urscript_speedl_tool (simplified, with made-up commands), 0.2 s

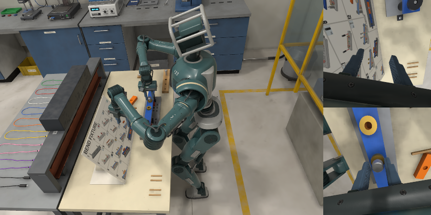R -159 954 1146, 1 100 1, -100 1 6, 30. L -278 882 867, 0 100 -1, 90 0 -43, 54. Base. Camera 1099, -6 67 74, 100 9 0

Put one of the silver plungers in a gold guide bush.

right: speedl(in_tool([0.000, 0.000, 0.000, 0.00, 0.00, 0.00]), a=5)
right: rq_move(172)
left: speedl(in_tool([0.000, 0.000, 0.000, 0.00, 0.00, 0.00]), a=5)
left: rq_move(130)
set_base([0.000, 0.000, 0.00])
